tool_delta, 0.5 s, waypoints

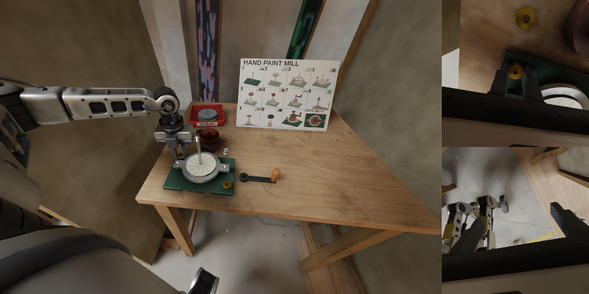R 441 257 -36, 0 100 0, 91 0 -42, 110. L -146 381 375, 0 100 0, 100 0 0, 23. Base. Head 25 42. Camera 412, 0 67 74, 100 0 0

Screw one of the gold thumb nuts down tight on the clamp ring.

L486501460501500454489 B500500500 E500500
